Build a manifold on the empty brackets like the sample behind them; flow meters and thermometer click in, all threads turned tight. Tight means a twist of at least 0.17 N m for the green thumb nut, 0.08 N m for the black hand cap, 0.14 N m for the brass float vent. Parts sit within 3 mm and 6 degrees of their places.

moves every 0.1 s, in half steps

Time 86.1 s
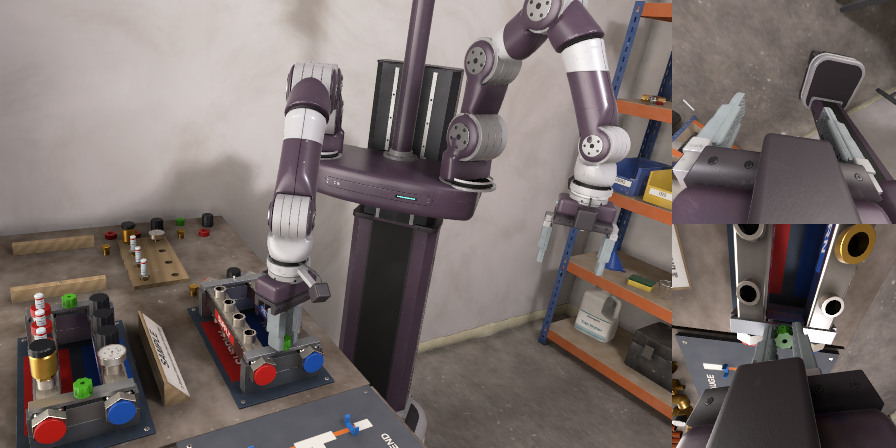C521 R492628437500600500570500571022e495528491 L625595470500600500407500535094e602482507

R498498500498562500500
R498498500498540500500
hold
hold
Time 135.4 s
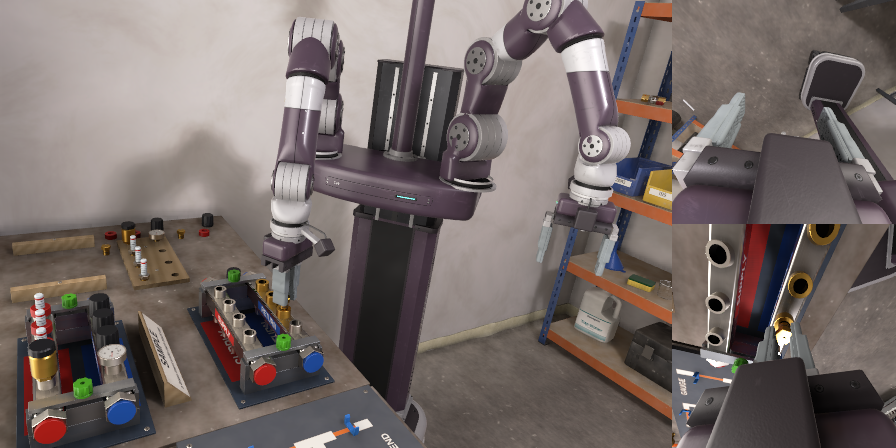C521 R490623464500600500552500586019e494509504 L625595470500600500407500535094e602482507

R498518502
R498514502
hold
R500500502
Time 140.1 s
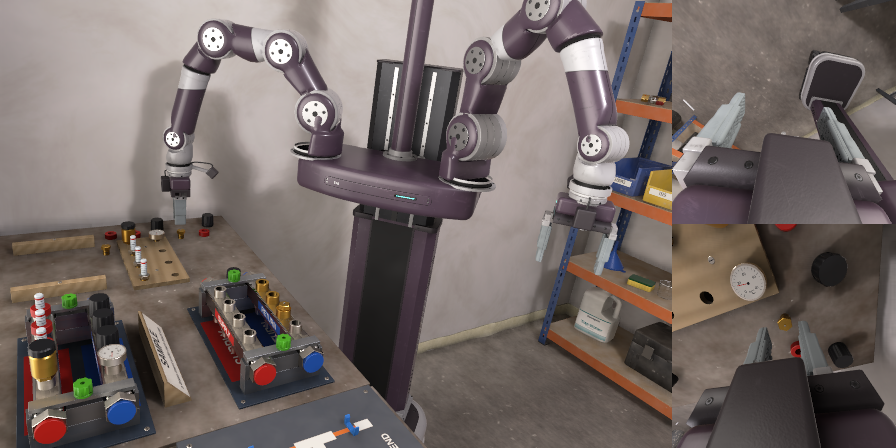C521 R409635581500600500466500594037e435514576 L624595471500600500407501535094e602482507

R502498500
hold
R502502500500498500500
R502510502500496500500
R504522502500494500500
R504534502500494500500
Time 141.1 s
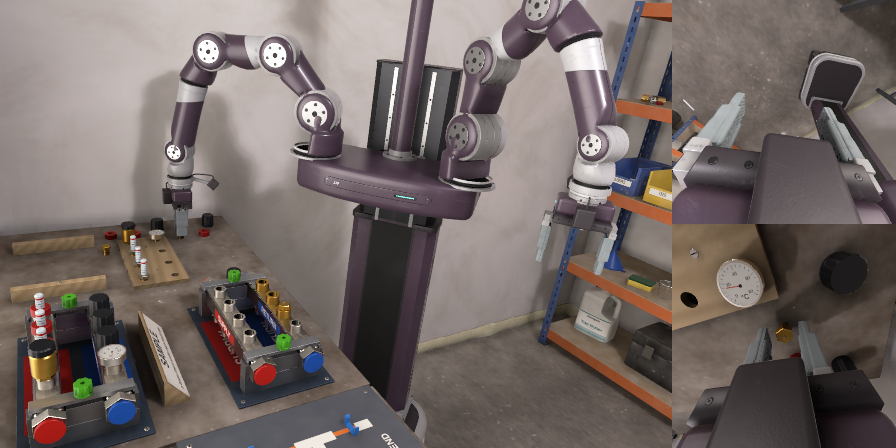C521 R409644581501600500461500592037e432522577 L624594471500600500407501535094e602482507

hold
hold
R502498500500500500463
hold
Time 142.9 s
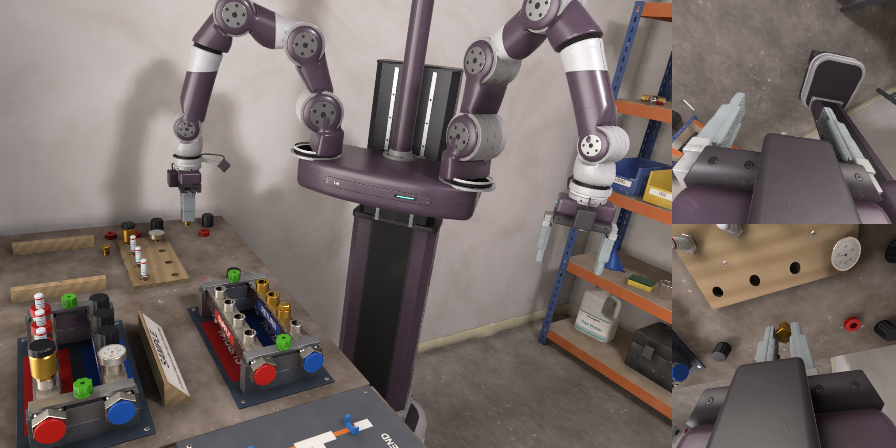C521 R423621549499600501459499591019e447500556 L624595470501600500407501535094e602482507

R554490387498496498500
R557490391
R561488392498498498500
R565488396498496498500
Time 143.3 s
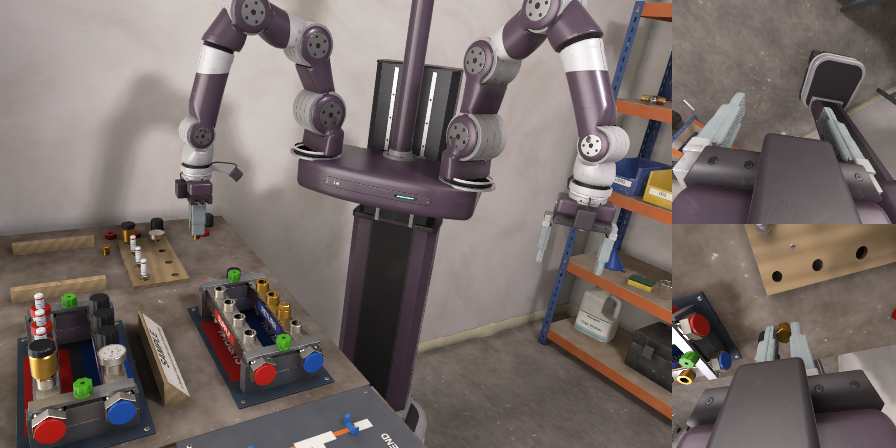C521 R435619525500600501457499590019e455498540 L625595470501600500407501535094e602482507

R569490400
R574490403498498498500
R580490407498496498500
R587490412
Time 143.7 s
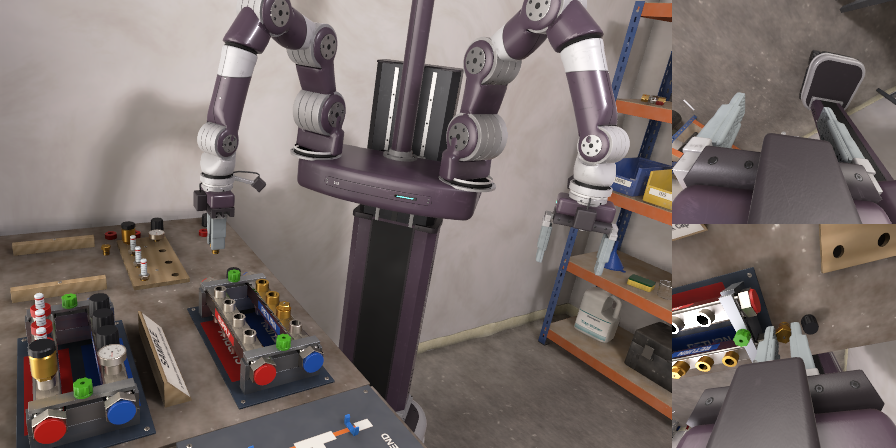C521 R451617504499600501455499589019e467497528 L625595470501600500407501535094e602482507

R591490418498498498500
R593490422498496498500
R595490421
R594490423498498496500
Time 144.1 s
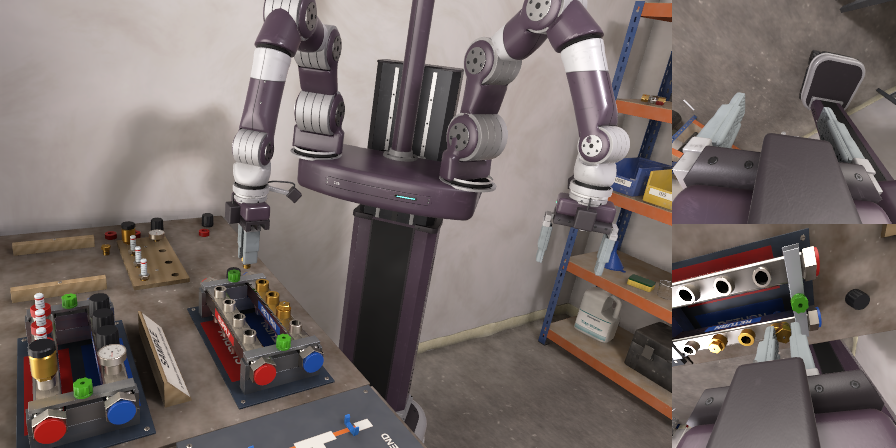C521 R471615487499600501453499588019e481497519 L625595470501600500407501535094e602482507

R586500432498498496500
R573512441498498498500
R543522466
R517526488
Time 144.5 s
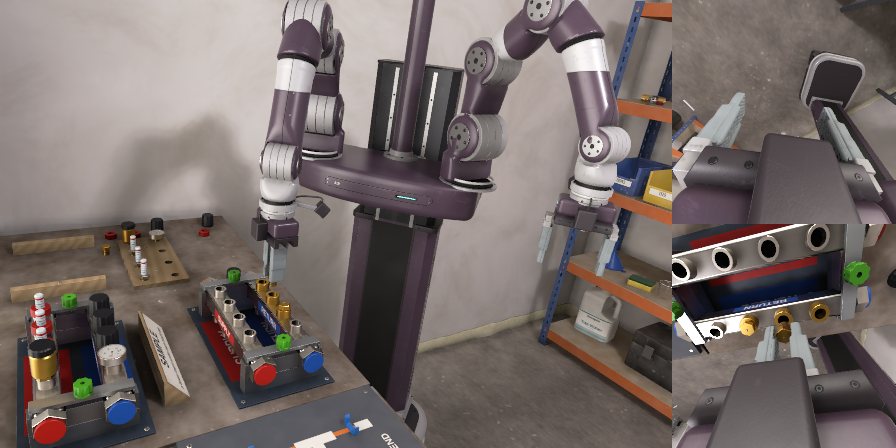C521 R484618476499600500452499588019e489501511 L625595470500600500407500535094e602482507

R504518500
hold
hold
hold
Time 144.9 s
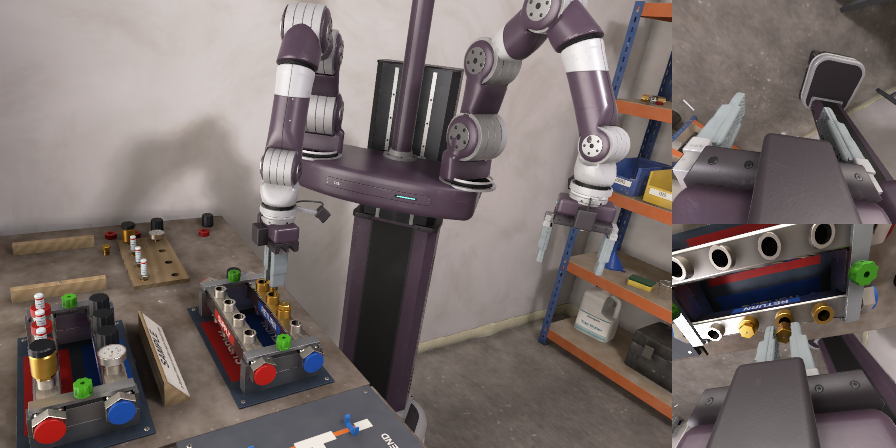C521 R484620476500600500452500588019e490503510 L625595470500600500406500535094e602482507

R498506502
R496514502
R498518502
R498520502
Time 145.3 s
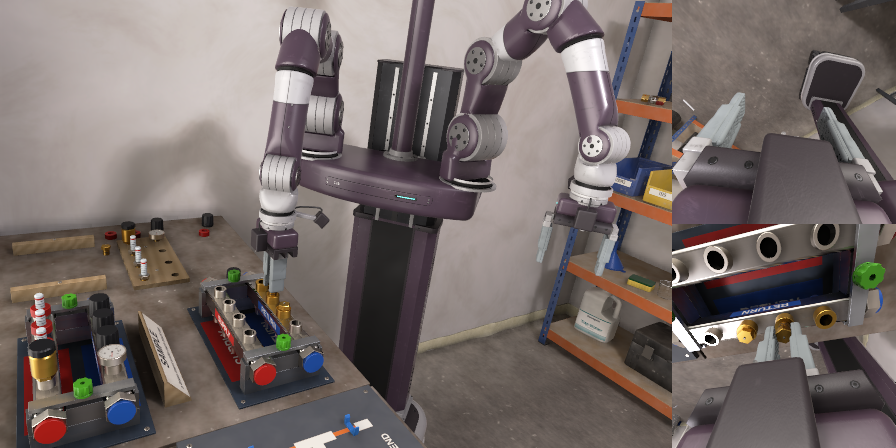C521 R484623476500600500452500588019e489505509 L625595470500600500407500535094e602482507

R500518504
R500516502
R498508502
R498502502
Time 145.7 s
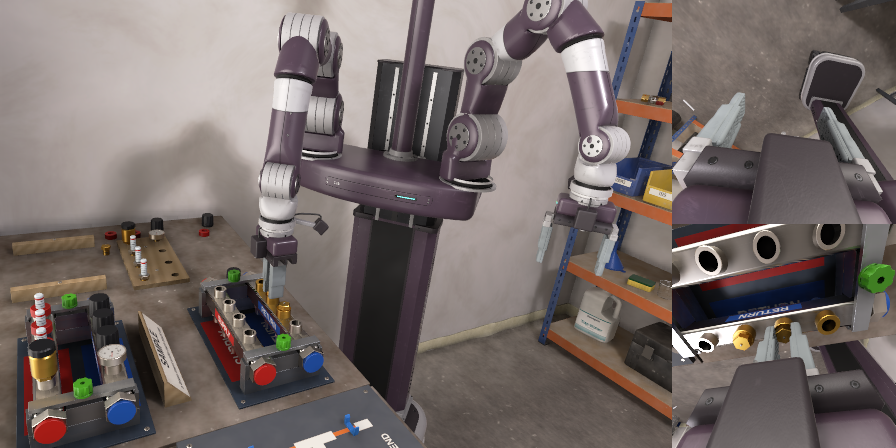C521 R484626476500600500452500588019e489507507 L625595470500600500407500535094e602482507

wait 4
R500500504
hold
hold
R498500504500498500512
hold
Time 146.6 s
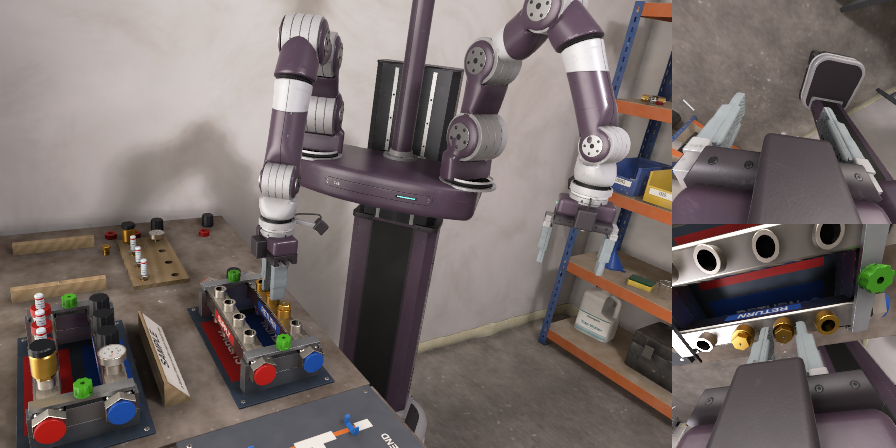C521 R484627477500600500451500587031e489507507 L625595470500600500407500535094e602482506

R498498502500500500500
hold
R500490502
R500476502
R483460510
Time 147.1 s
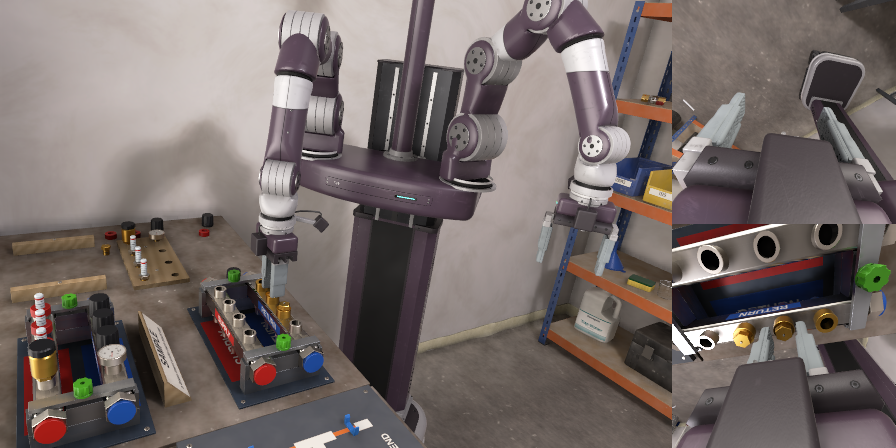C521 R484624476500600500451500587031e489506508 L625595470500600500407500535094e602482507

R456448520500498500500
R424460531500496500500
R397490539500496500500
R384510546502496500500
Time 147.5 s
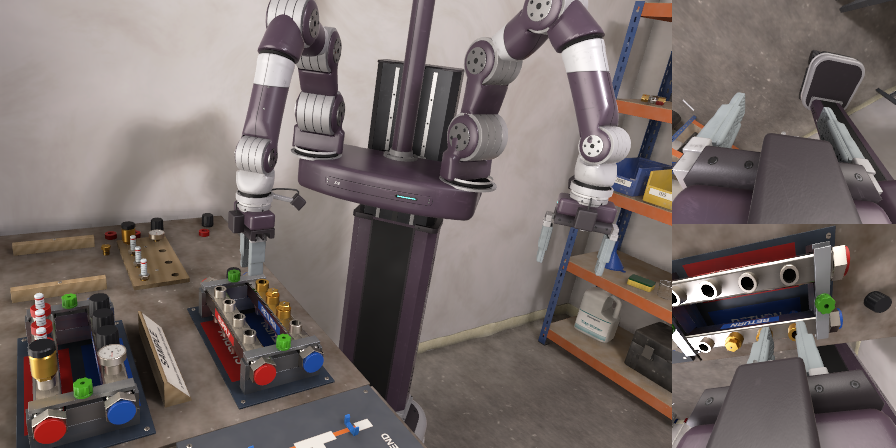C521 R469617482500600499450501586031e480500515 L625595470500600500406500535094e602482506

R382518551502494500500
R382518557500494502500
R385516560500494504500
R389516566500494502500
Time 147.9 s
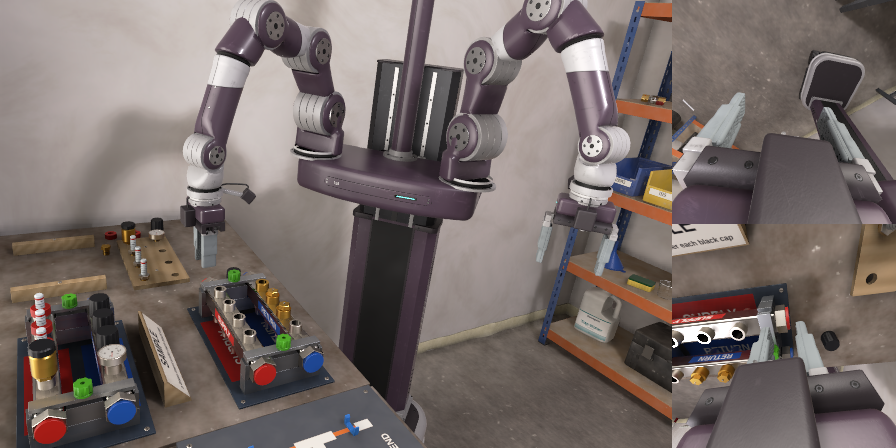C521 R444621494501600500446501584031e464503521 L625595470500600500407500535094e602482507

R394516570500494502500
R394516574500494502503
R396516575
R397516579502496504500
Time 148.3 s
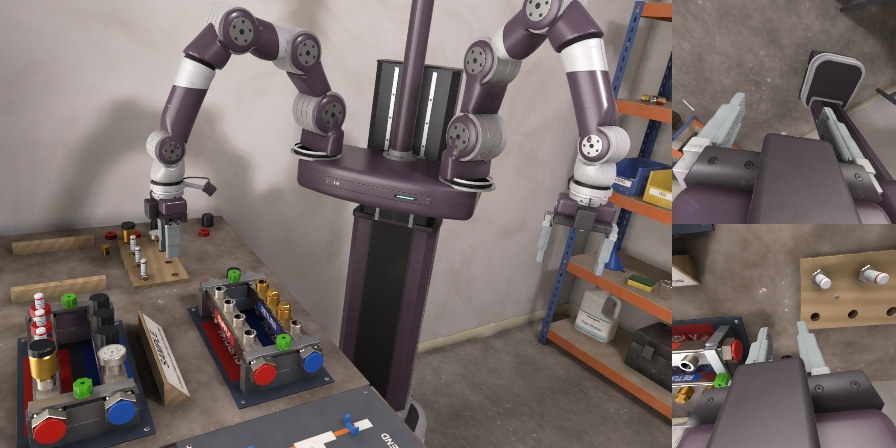C521 R421624509501600499443501582034e449508530 L625595470500600500407500535094e602482507

R397516579502494504500
R396516577500494502500
R398518577500494502500
R398516575502494502500
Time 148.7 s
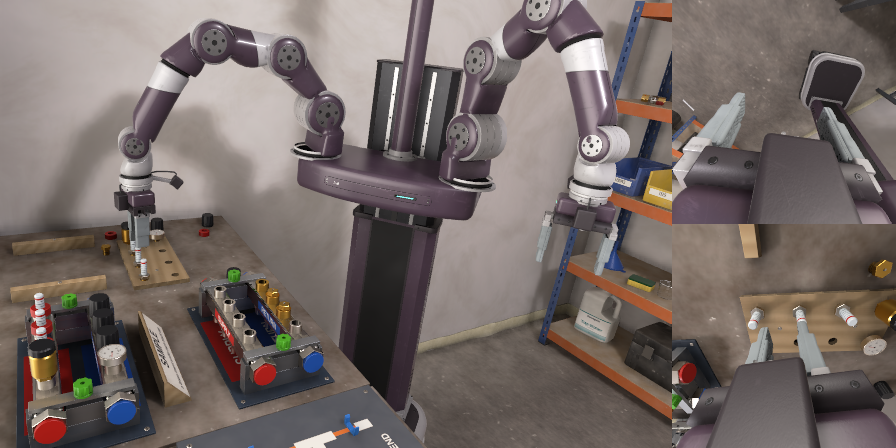C521 R399628526501600499439501579034e436515542 L624595470500600500407500535094e602482507

R398516575502494502500
R402516575500494504503
R408516570500496504500
R428516554500496502500
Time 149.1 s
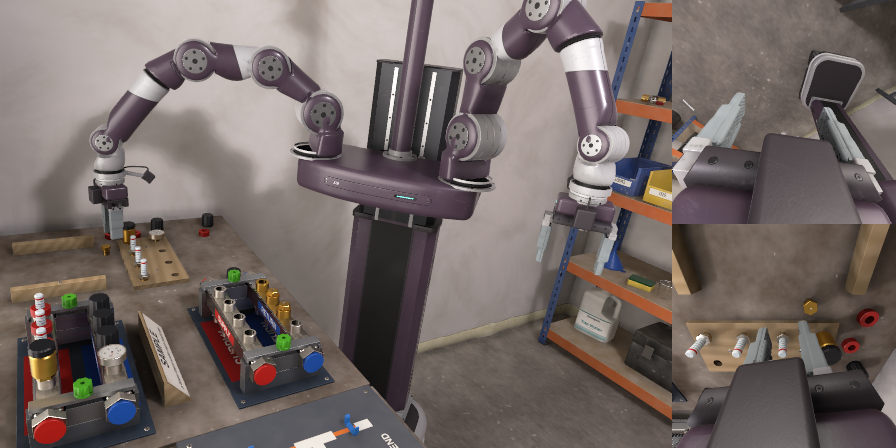C521 R378632542501600499436501577037e426527552 L624595470500600500407500535094e602482506

R457520534
R481518514
hold
R502500502
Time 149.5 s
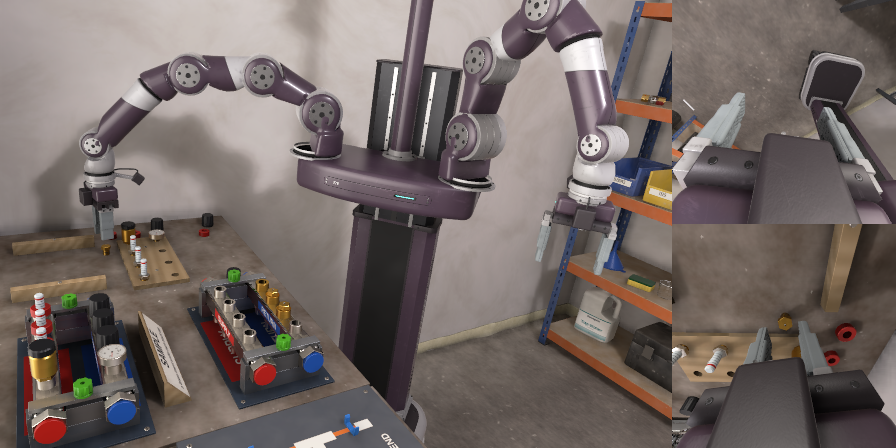C521 R372635546501600500435501576037e423533554 L624594470501600500406501535094e602482507

hold
hold
hold
hold
R504498498
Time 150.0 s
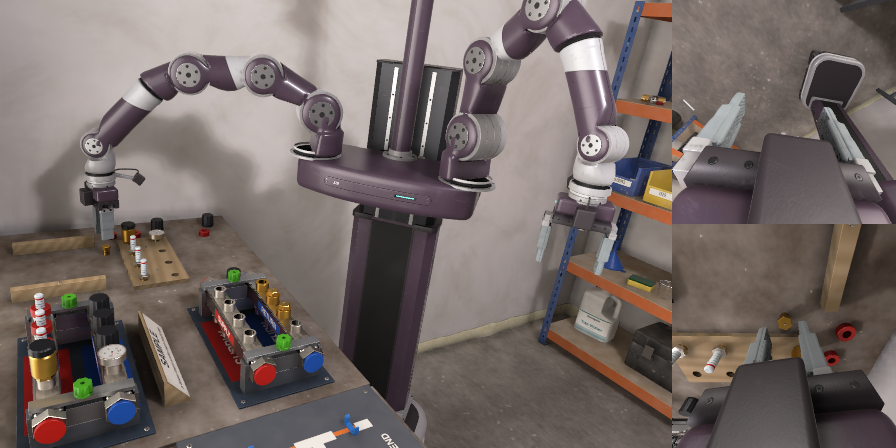C521 R372635546500600500435500576037e424533554 L624595470501600500407501535094e602482507

hold
hold
hold
R502506502
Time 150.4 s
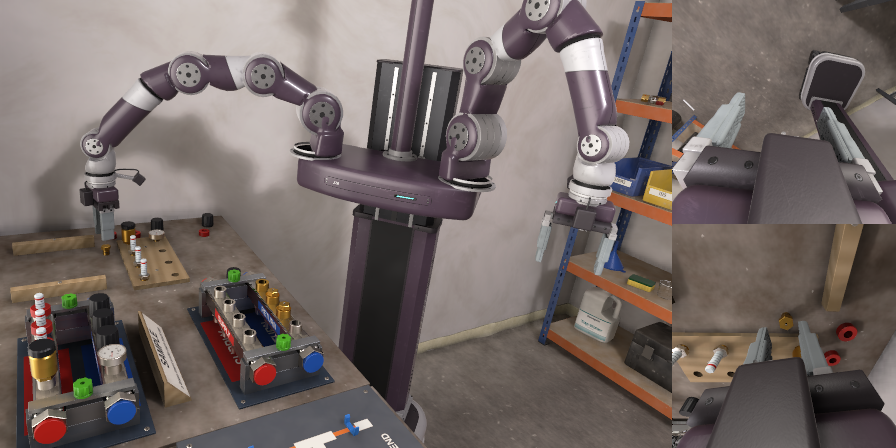C521 R372635546500600500435500576037e424533554 L624595470501600500407501535094e602482507

R500516504
R500528504500502502500
R500534504
R502530504
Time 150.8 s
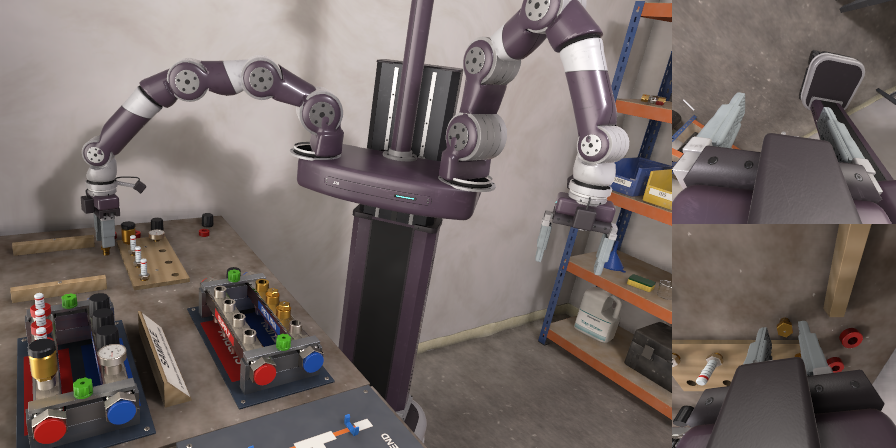C521 R372641547500600500436500577037e423538554 L624595470500600500407501535094e602482507

R500518502
R500506500
R502500500
R504498502500500500463
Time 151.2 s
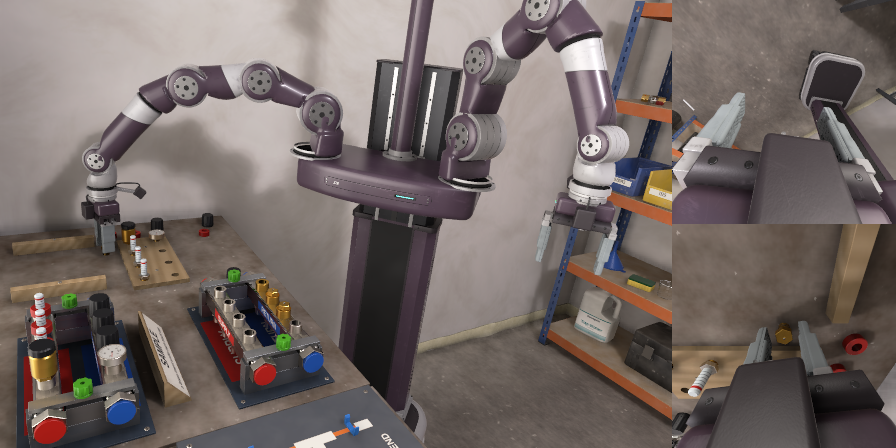C521 R372644547500600500436500577037e422540554 L624595470501600500407501535094e602482507

R502498502
hold
hold
hold
hold
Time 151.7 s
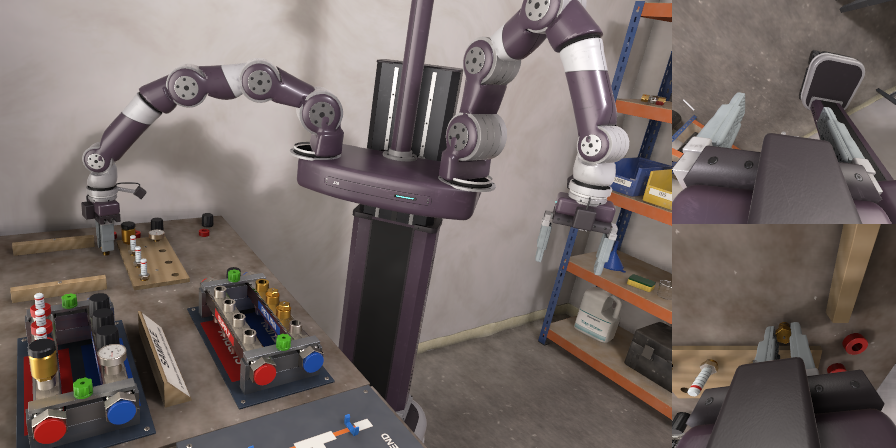C521 R372644547500600500436500577019e422540554 L624595470501600500407501535094e602482507

R502482500
R504464500
R513434493500502500500
R531414485
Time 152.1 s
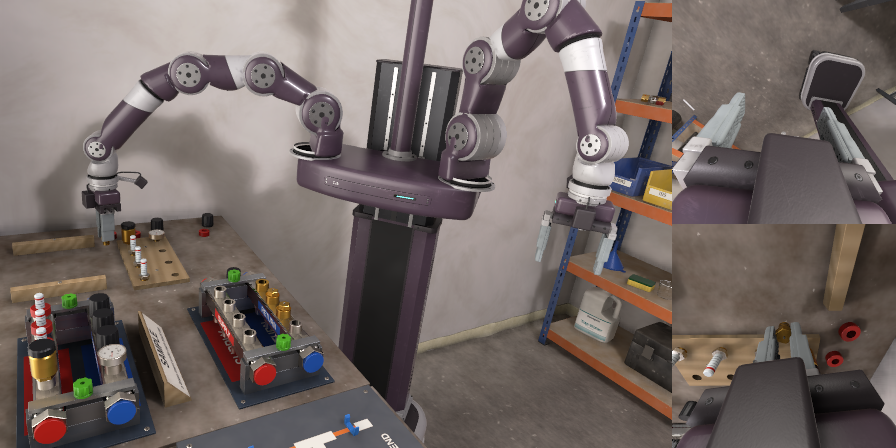C521 R374634546499600500437500577019e424533554 L624594471501600500406501535094e602482507

R558416471502502500500
R583432457502504498500
R600456447500506498500
R608476444500506498500
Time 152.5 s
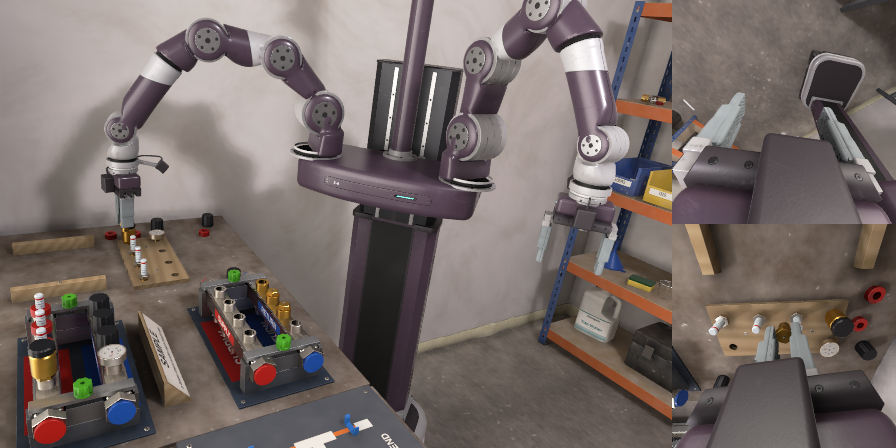C521 R392622536499600501439499579019e434514549 L624595470501600500406501535094e602482507

R611486442500506498500
R611488442
R611488442498504496500
R613488442498506496500
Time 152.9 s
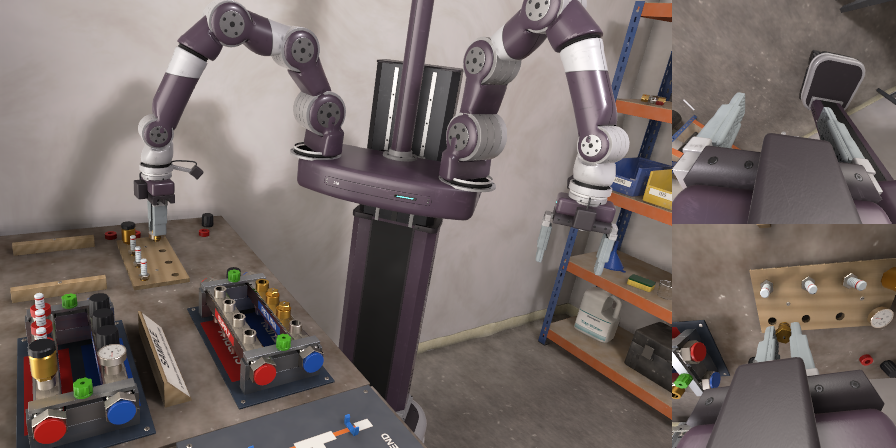C521 R415620523499600500442499582019e446504540 L624595470501600500407501535094e602482507

R613490442500506498500
R611490442500506498500
R611488442498506498500
R612488444498506498500
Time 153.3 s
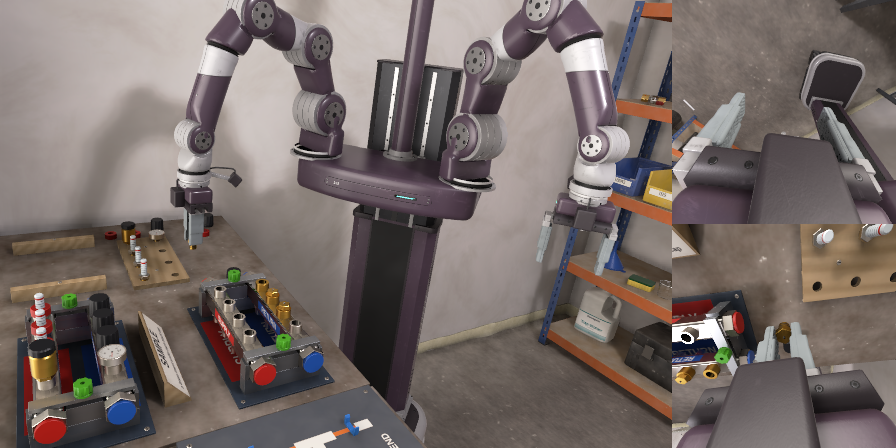C521 R439618510498600501446499584019e460499532 L625595470501600500407501535094e602482507

R614490444500506498500
R613490442500504496500
R611488442498504496500
R610490444498506498500
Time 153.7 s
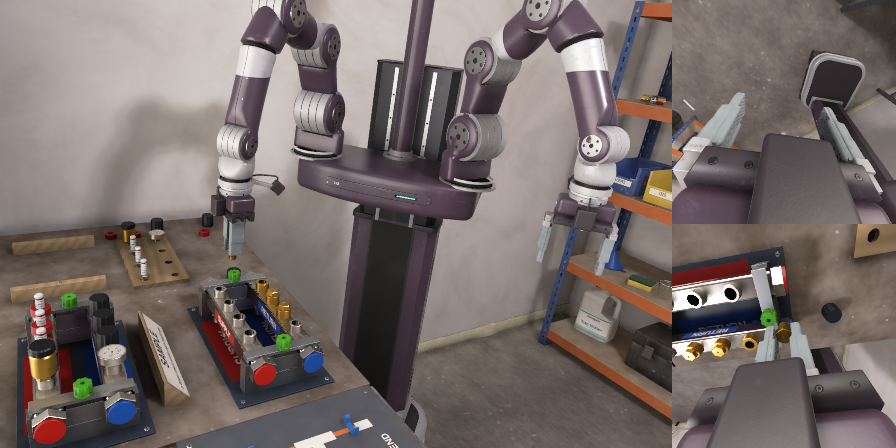C521 R462615497498600501450499586019e475496524 L625595470501600500407501535094e602482507

R600500449500506498500
R586510456500504496500
R552522473
R521528490
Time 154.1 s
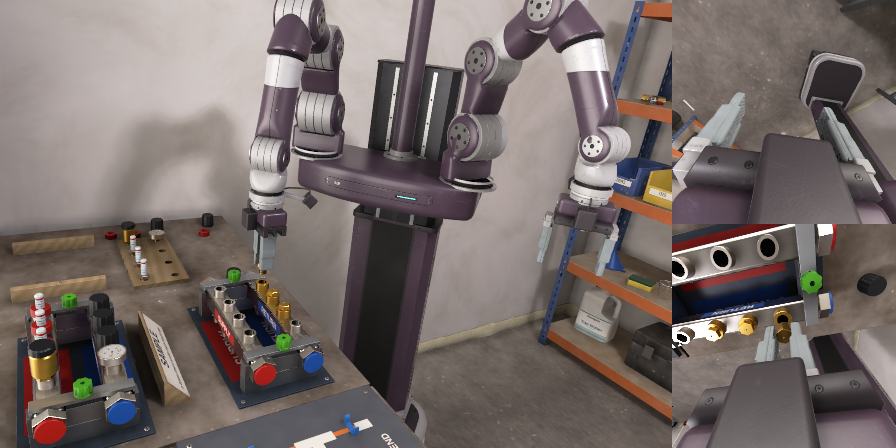C521 R477619489500600501452499588019e485498517 L625595470500600500407500535094e602482507

R504518500
hold
hold
R500498502
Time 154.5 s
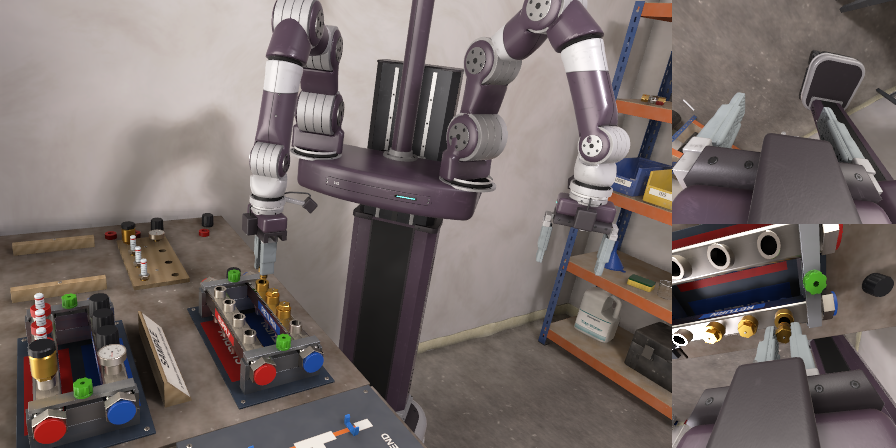C521 R478620489500600500452500588019e485500516 L625595470500600500407500535094e602482507

hold
hold
R498500502
hold
hold
R498498502
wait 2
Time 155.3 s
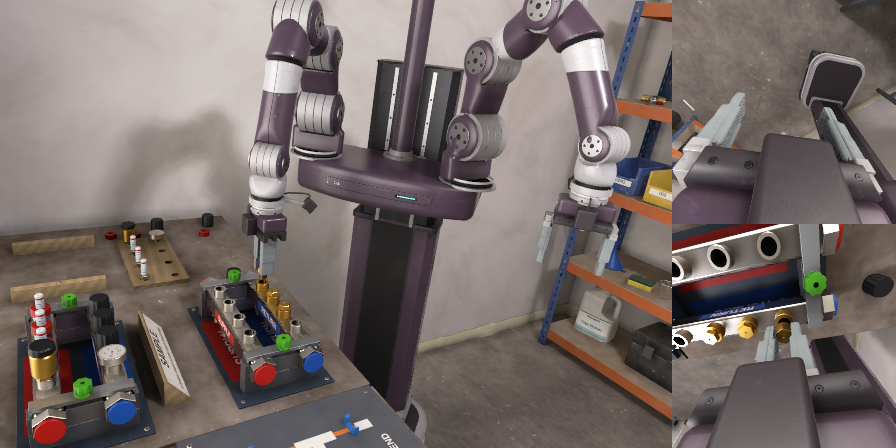C521 R477621488500600501452500588019e485500516 L625595470500600500407500535094e602482507

R498506502
R498514502
R498518502
R498518502
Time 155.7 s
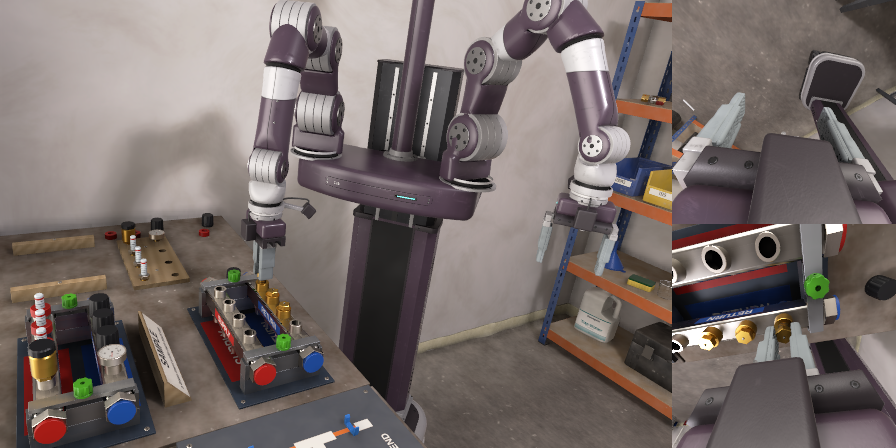C521 R477624488500600501452499588019e484502514 L625595470500600500407500535094e602482507

R498516504
R500514504
R500508502
hold
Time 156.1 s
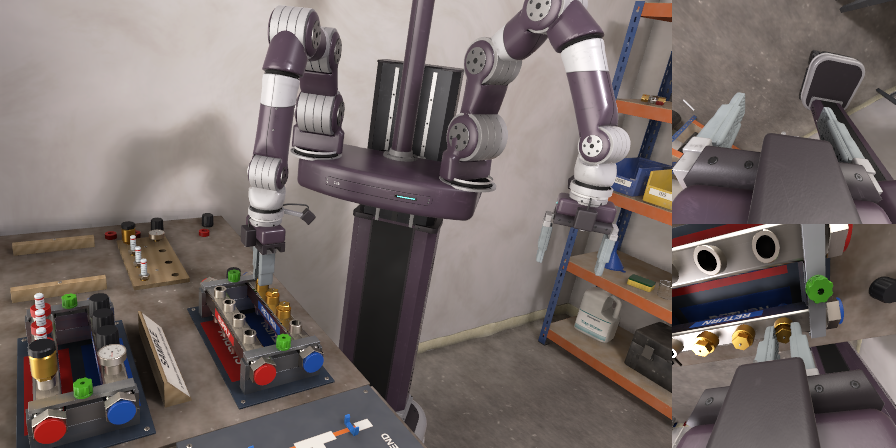C521 R477627488500600500452500588019e484505512 L625595470500600500407500535094e602482507

hold
R498500504500500500512
hold
R500498502
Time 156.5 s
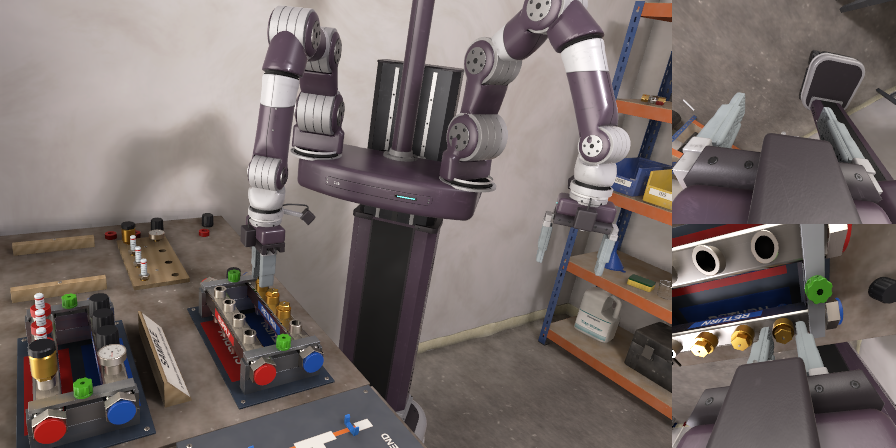C521 R477627489500600501452500588031e484505512 L625595470500600500407500535094e602482507

hold
R500496502
R500482502498500498500
R496468504498490496500
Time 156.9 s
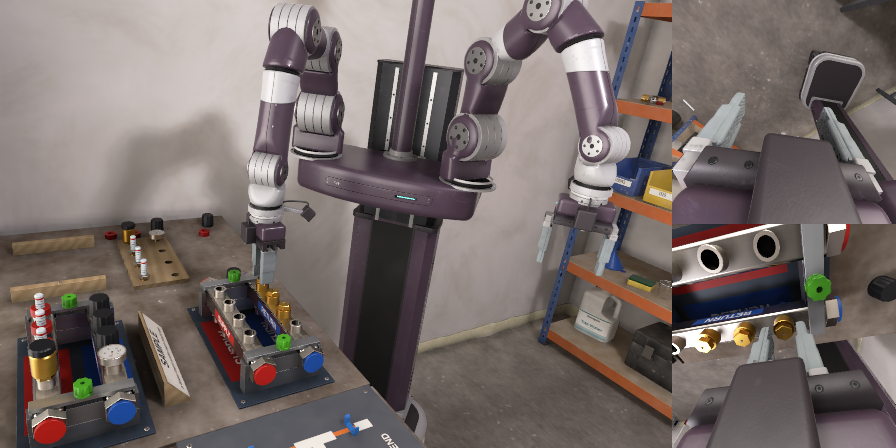C521 R477624489501600500451501587031e484503513 L625595470500600500407500535094e602482507

R480458520498450496500
R463456537498408498500
R450464549498392500500
R443476555498392502500
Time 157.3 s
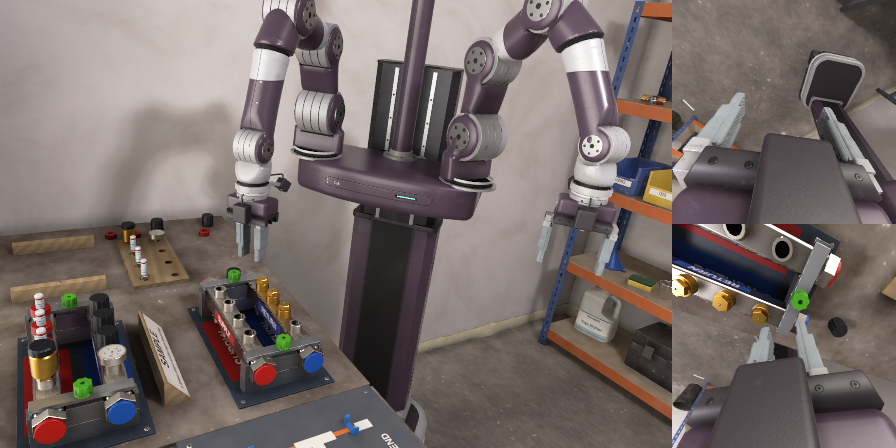C521 R469616497503600499407503538031e480496522 L625595470500600500407500535094e602482506

R443480557498394502500
R445480557498396502506
R453480564498394504500
R464484571498396504512
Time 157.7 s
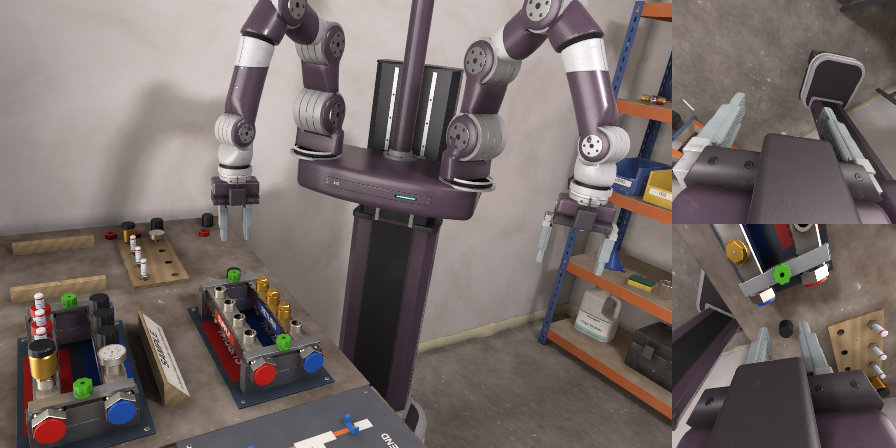C521 R458612510502600498408501460048e474492532 L625595470500600500406500535094e602482506

R479494578498418504500
R491512579500444502500
R497544554502472502500
R498576524
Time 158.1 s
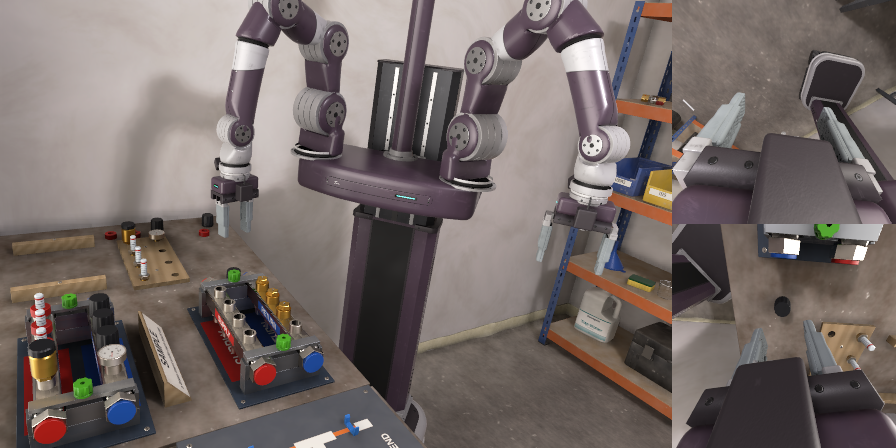C521 R456618523502600498428500431049e471493539 L625595471500600500406500535094e602482506

R499590508
R500586502
R500566504500500504500
R500544504503500506500
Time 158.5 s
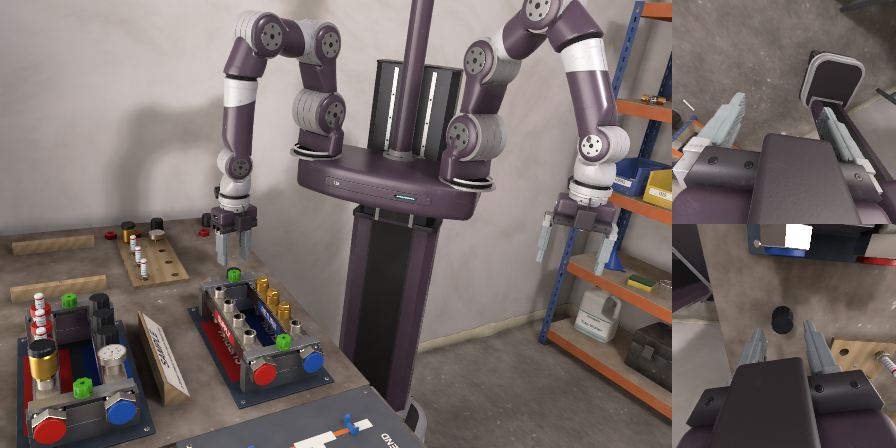C521 R456635523501600500428500431049e464508532 L625595470500600500407500535094e602482507

R500522504
hold
hold
hold
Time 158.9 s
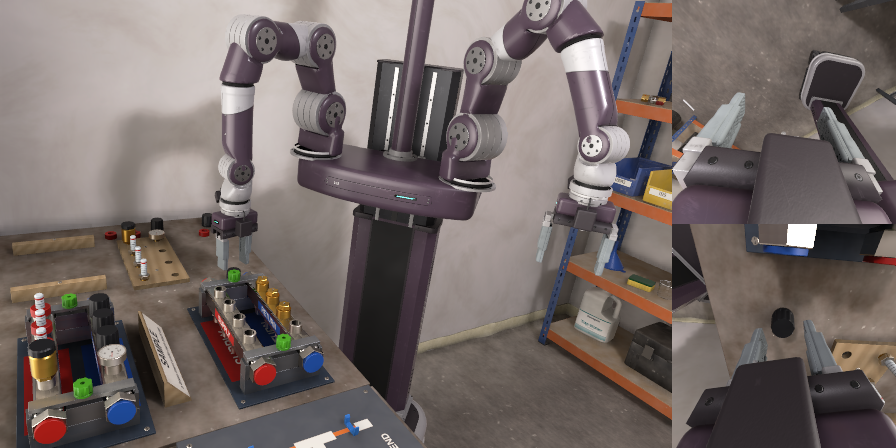C521 R456636523500600500428500431049e462510529 L625595470500600500407500535094e602482507

R502506502
R500516502
R500530504
R501536506
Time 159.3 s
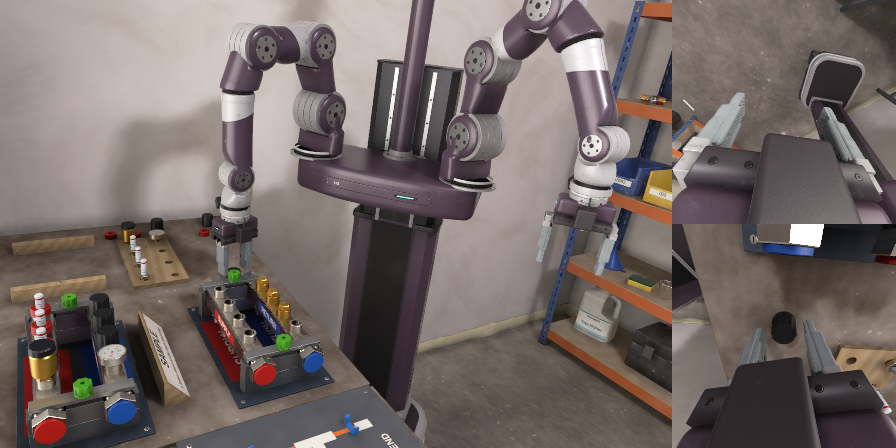C521 R456641524500600500428500431049e462514529 L625595470500600500406500535094e602482507

R500530504
R500520502
hold
R500500500
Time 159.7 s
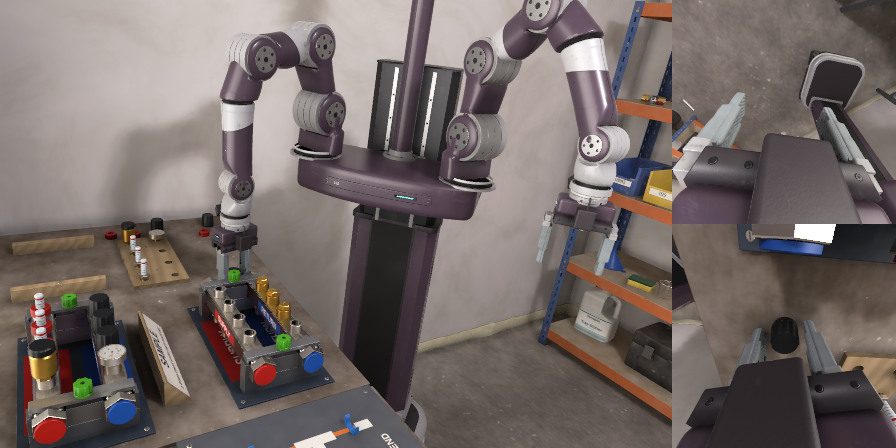C521 R456645524500600500428500431049e462519529 L625595470500600500407500535094e602482507

hold
R500500502500500500482
hold
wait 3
R500498500500500500496
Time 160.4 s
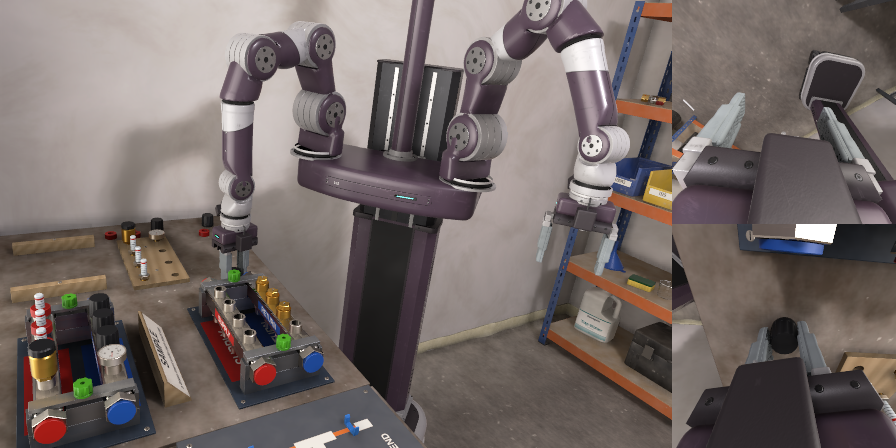C521 R456645524500600500428500431034e462519529 L625595470500600500407500535094e602482507

hold
hold
R500486500498500498500
R502468498496496496500
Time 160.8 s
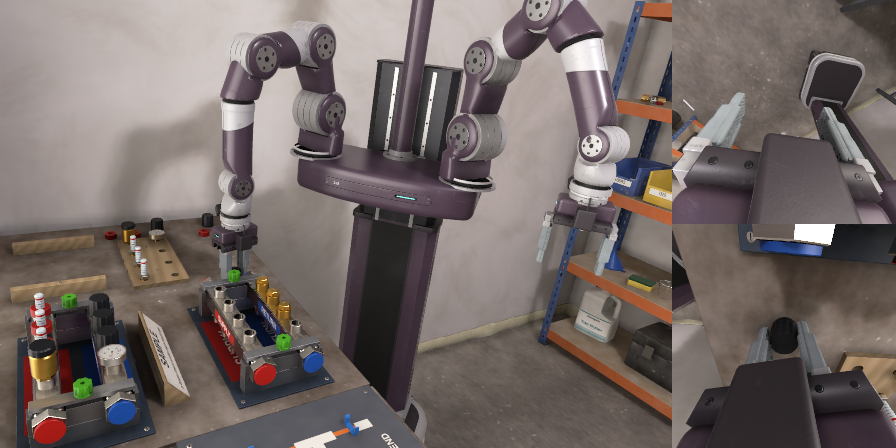C521 R456644524500600500428500431034e463518531 L624595470500600500407500535094e602482507

R507440493496482498500
R514418481498466498500
R526414458500444498500
R538422434500430500500
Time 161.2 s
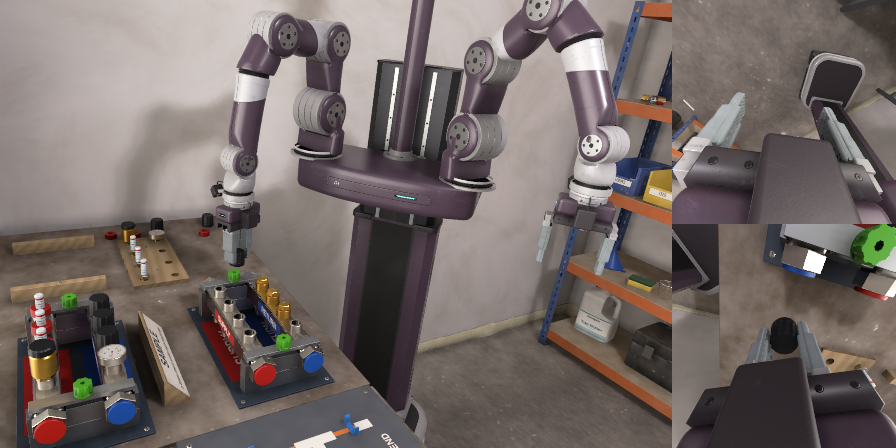C521 R459629519501600498448499415034e473506536 L625595471500600500406501535094e602482506

R551440417500438500500
R556458407500446498500
R558468405500436496500
R560472402500420498500
